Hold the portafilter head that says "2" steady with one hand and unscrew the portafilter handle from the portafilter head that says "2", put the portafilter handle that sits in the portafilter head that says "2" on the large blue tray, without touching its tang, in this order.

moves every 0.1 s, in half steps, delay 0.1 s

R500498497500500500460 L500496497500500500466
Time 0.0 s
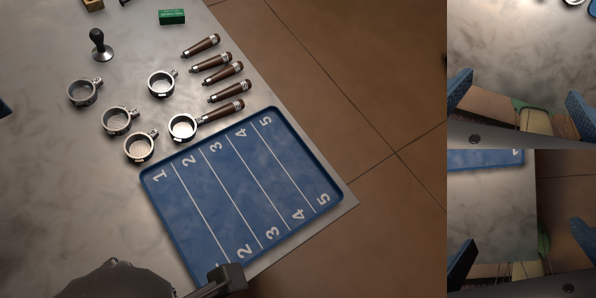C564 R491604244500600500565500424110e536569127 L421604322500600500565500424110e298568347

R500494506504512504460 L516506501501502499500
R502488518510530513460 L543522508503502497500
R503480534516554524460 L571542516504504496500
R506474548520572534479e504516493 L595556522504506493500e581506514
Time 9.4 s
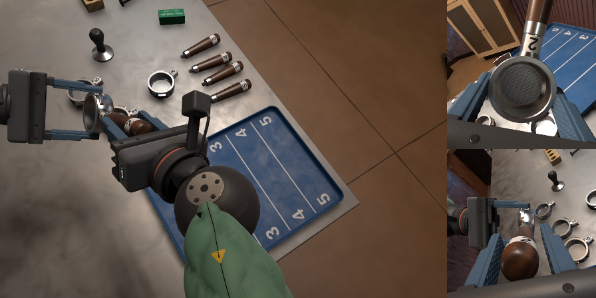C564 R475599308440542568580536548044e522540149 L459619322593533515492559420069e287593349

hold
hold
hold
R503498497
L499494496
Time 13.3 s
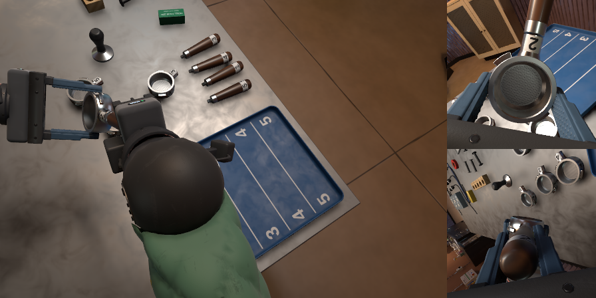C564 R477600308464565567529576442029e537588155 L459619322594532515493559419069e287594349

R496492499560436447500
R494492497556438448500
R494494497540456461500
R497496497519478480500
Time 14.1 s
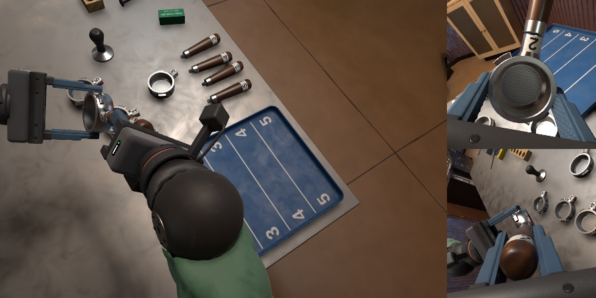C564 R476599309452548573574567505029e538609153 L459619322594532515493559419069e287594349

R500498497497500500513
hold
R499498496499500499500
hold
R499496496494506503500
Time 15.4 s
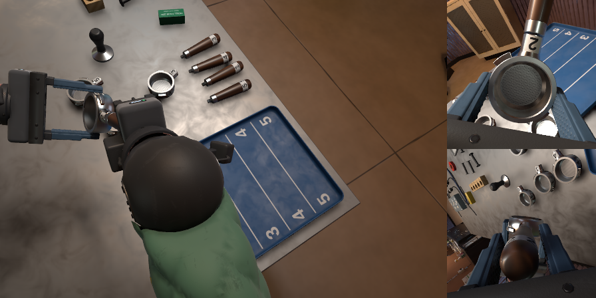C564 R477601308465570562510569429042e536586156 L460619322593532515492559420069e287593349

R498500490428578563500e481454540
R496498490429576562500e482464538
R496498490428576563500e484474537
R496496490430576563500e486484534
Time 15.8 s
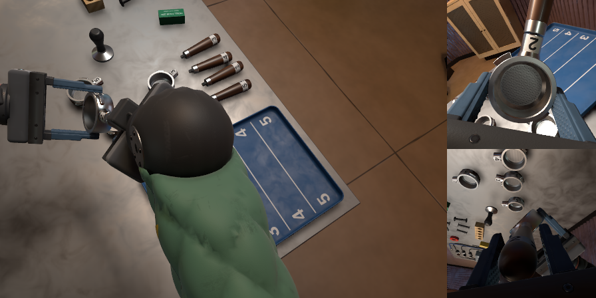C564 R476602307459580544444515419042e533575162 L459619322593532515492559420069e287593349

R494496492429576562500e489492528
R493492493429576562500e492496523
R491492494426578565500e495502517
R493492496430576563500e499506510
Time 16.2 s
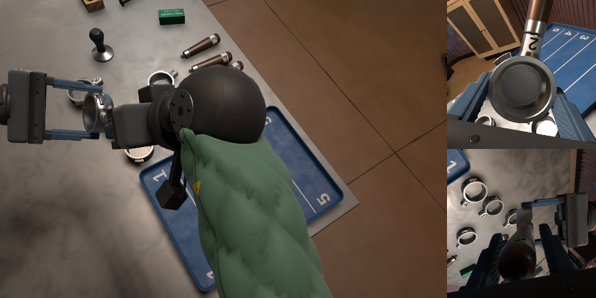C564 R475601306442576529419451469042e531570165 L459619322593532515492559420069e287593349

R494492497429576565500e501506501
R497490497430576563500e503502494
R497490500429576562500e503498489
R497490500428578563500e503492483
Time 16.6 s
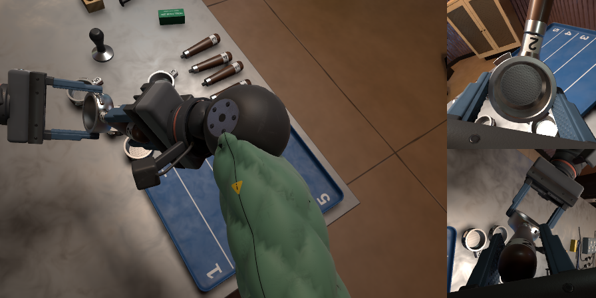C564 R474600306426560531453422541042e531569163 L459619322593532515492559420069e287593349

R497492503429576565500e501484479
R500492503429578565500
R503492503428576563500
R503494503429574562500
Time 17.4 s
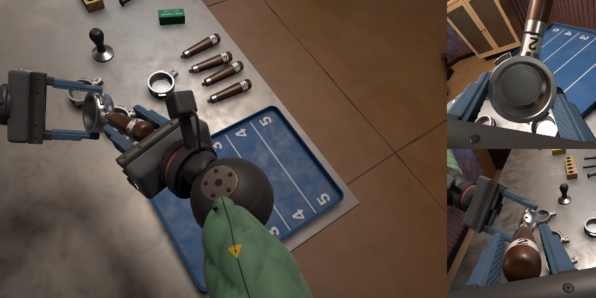C564 R475599308435540564574514566042e527549149 L459619322593532515492559420069e287593349

R501498499486514512500
hold
R501496496501500499500
hold
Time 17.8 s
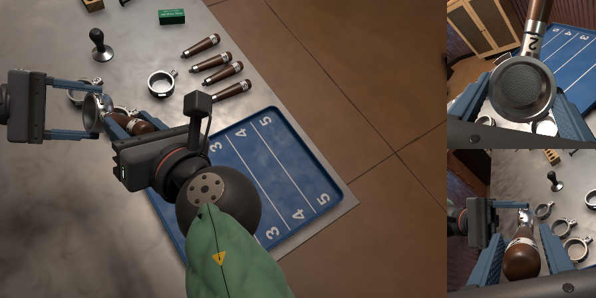C564 R475599309441542569580536547042e523541149 L460619322593532515492559420069e287593349

hold
hold
hold
R497498497
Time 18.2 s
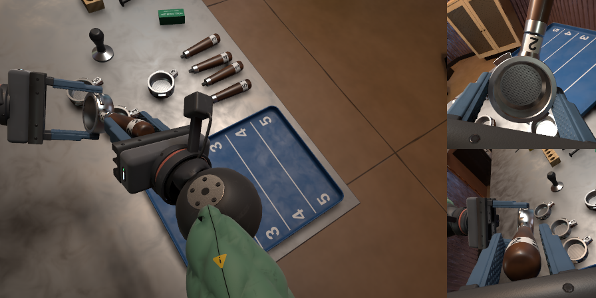C564 R475599308441542569580536547042e523541148 L459619322593532515492559420069e287593349

R497498497
hold
hold
R499496496500500500460
R500496497500500500460
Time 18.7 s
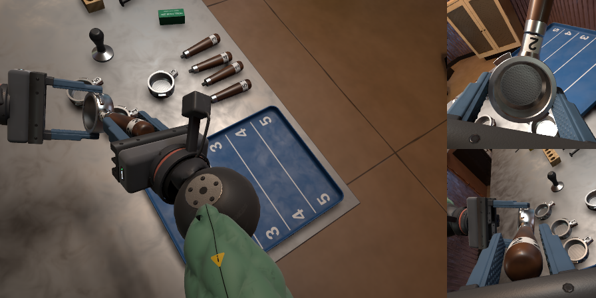C564 R475599308441542569580536548042e523541149 L459619322593532515492559420069e287593349

R500496497500500500460
R500496497500500500490
R499496496510492493490
R497496494535464470490e527560518
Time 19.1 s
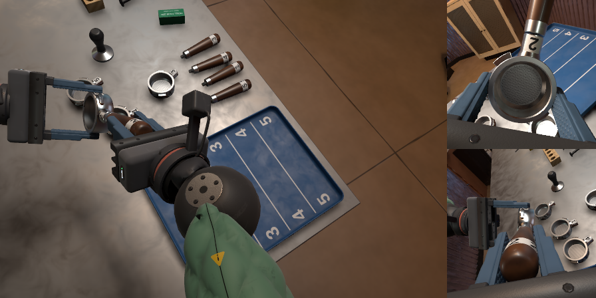C564 R475599308441542569580535548029e523541149 L459619322594532515493559420069e287593349

R496496493559436448500
R494498492571424438500
R496498490572424437500
R494498489575424436500
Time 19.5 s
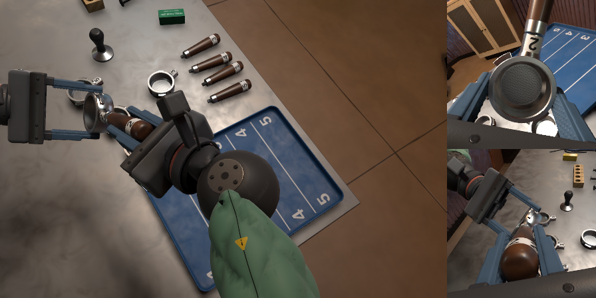C564 R474599308428541555553482583029e529555151 L460619322593532516493559420069e287594349

R496498490573424439500
R496500490574422438500e504552554
R498500493574424438500e498536551
R501502493575424436500
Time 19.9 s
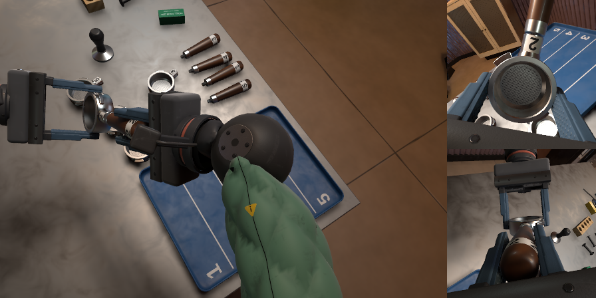C564 R474599306423552537487430570029e532567158 L459619322593532516493559420069e287594349

R504502493574424438500 L500496497500502500500
R503502494571424438500e495520534
R504500496572424437500
R504500496572422437500e498514520
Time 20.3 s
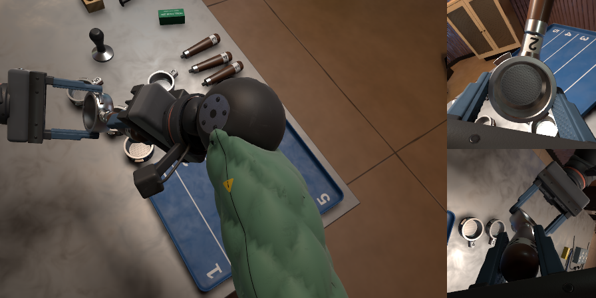C564 R474601306434569528429430507029e531571164 L459619323594531515493559420069e287594349

R506500497571424438500
R506498500571422438500
R506498500572422437500e507528501 L501498496
R504496501571424438500
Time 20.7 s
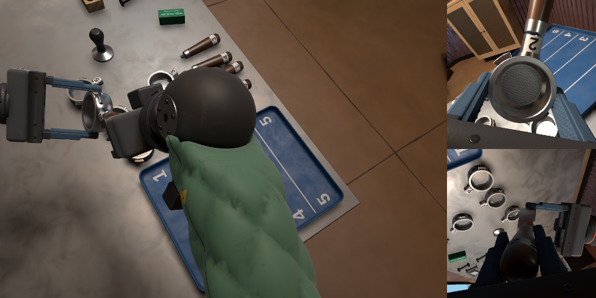C564 R476601306451580535423480439029e532573164 L459618323594531514493559420069e286594349

R504494501572422437500e513536487
R503492503572420437500
R501490501570422437500
R501492501571422435500e515564481 L500498497
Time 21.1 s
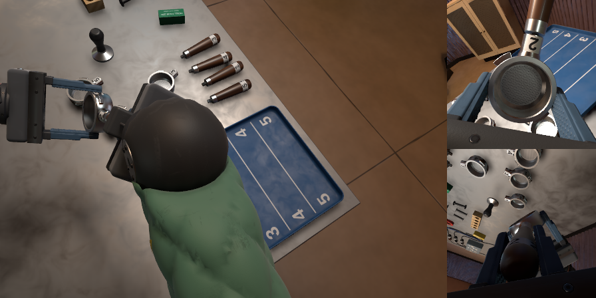C564 R477601307464577553473546415029e534578160 L459618322594531514493559420069e287594349

R501490501572424437500e514570483
R501488499567428442500e512574484
R499488499564430442500
R497488497561434445500
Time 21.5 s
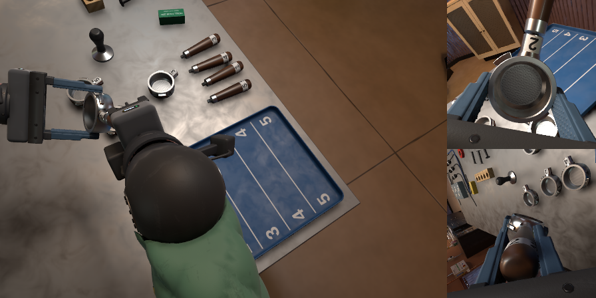C564 R477600308462562569539578451029e538591154 L460618322594532514492559420069e287594349

R496490496559438448500
R499490496546450458500
R499492496525472477500
R500494494
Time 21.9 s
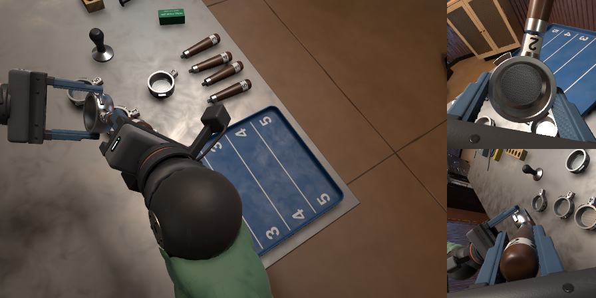C564 R476599308452550572574567502029e539607153 L460619322594532515492559420069e287594349

hold
hold
R503496494500500500513
hold
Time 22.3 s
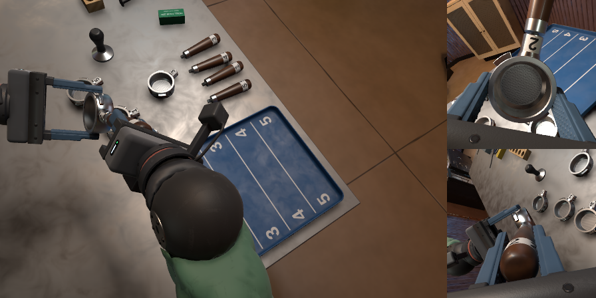C564 R476599308452549572575566505029e538609153 L460618322594532514492559420069e287594349

hold
R499496496
R497498497492510509500
R500500497471532527500e499462507
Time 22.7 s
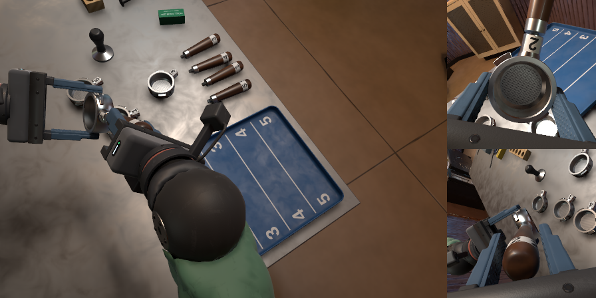C564 R476599308452549572575566504042e539609153 L459619322593532515492559420069e287594349

R501500496453550543500
R503498494444560549500
R501504493439564552500e490428521
R503502494434568556500
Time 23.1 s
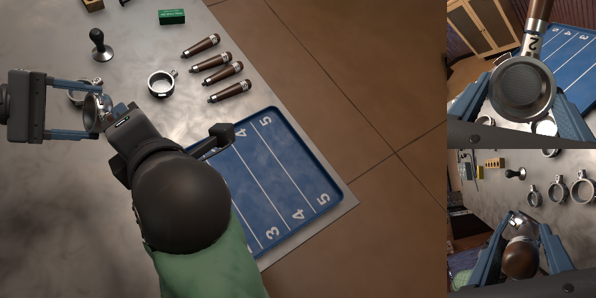C564 R477599308461560570545578457042e538597153 L459619322593532515492559420069e287593349

R501502493432572562500
R500500492428576563500e482438536 L500494497499498499500
R498502490429576562500
R497498489429576562500
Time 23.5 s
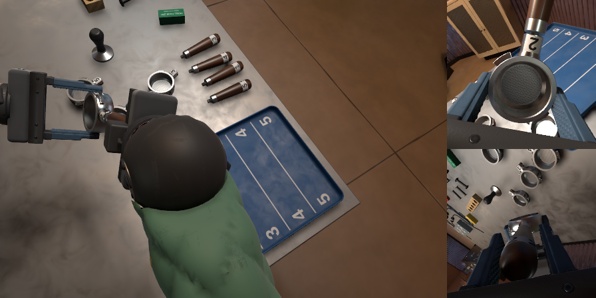C564 R477601307463575554480551416042e536582158 L459619322593532515493559419069e287594349

R496498490429576562500e484468537 L500494497501500499500
R496498490428578563500e485476536
R494496492429576562500e486484534
R493496493429574562500e489492528 L499496496
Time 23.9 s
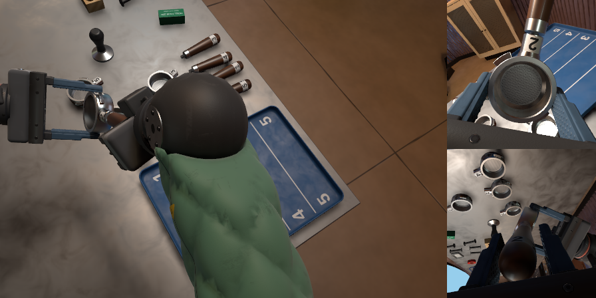C564 R476601306453580537426487434042e532573163 L459619323593532515493559420069e287594349

R493494493428576563500e492496523
R494492494428578563500e496500513
R493492496429576565500e500506506
R494492497430576563500
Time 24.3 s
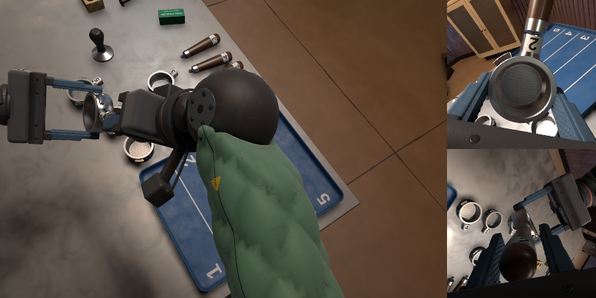C564 R475600305435571528427432500042e531571165 L459619322593532515493559420069e287594349

R496492499428576563500
R497490500429576562500
R497490503430576563500e501488482
R497492503430576563500
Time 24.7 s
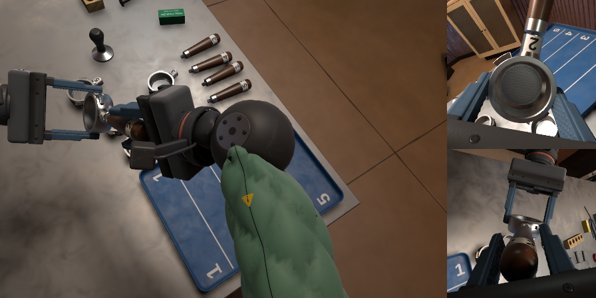C564 R474599306423553536480427566042e532570161 L459619322593532515493559420069e287594349

R500492503428578563500
R501492501428576563500
R503494503430576563500
R504498504429578565500e474426483
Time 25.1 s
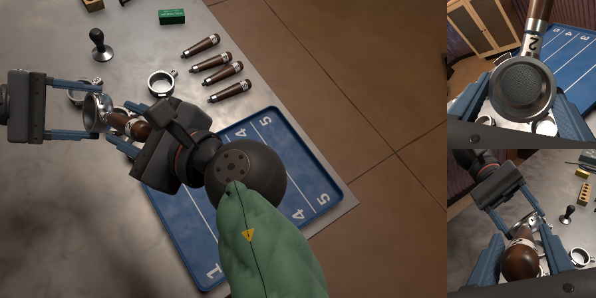C564 R474598307427541554549476584042e531561153 L459619322594532515493559420069e287594349

R504498501428576563500
R503498500441562552500
R503498497468534527500
hold
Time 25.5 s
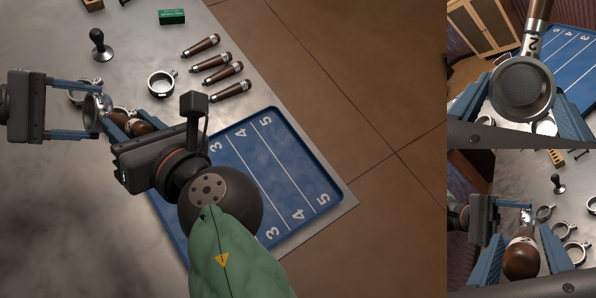C564 R475599308440541569580534549042e524543148 L459619322594532515493559420069e287594349

R504498499
hold
R499496496501500499460
R496496496501500499460
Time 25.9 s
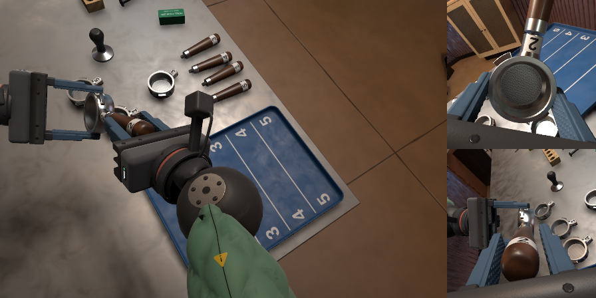C564 R475599308441542569580536547042e523541149 L460619322593532515493559420069e287594349

R497496497500500500460
R500496497
hold
hold
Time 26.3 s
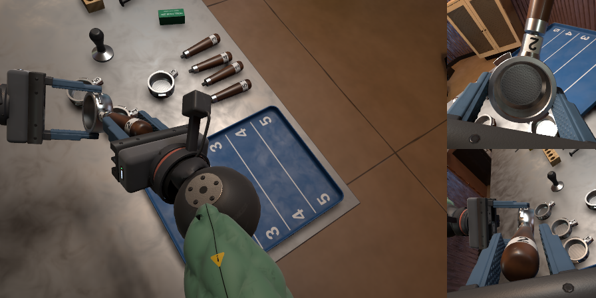C564 R475599308441542569580536547042e523541149 L459619322593532515493559420069e287594349

R499498496500500500460
R499496496
R496496496514486488500
R494496494540456464500
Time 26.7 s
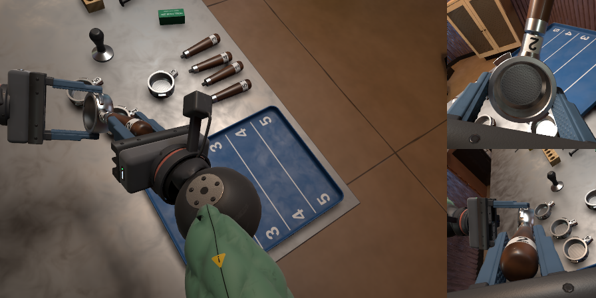C564 R475598308441542569580535548029e523541148 L459619322594532515493559420069e287594349

R496498493563432444500
R497498492571424438500
R496498490574424438500
R493498490574424438500e516576546
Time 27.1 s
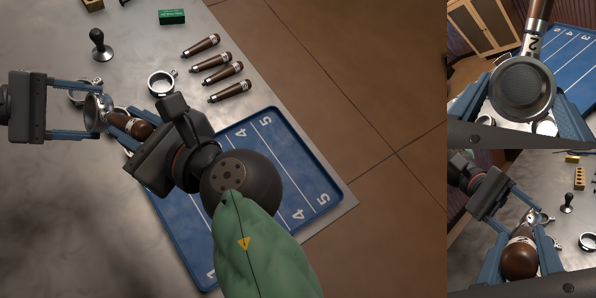C564 R475599307427541555551480583029e530557151 L460619323593532516493559420069e287594349

R493498490575422436500e508562552
R496500490574424438500e504550551
R500502492575422436500e501544551 L500494497500502500500
R501502493574424438500 L501496496
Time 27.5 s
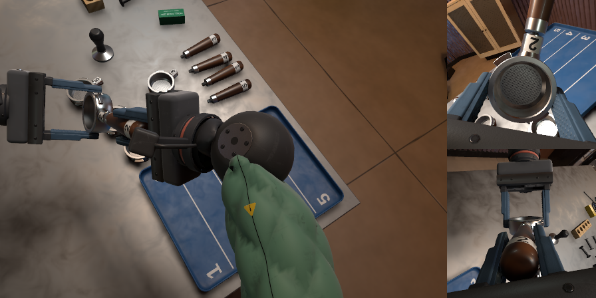C564 R474599306423553536483429568029e532568159 L459619322593532516493559420069e287594349

R503504494571424438500
R503502494571424438500e495518534
R503502497573424439500
R503500497574422438500e499516518
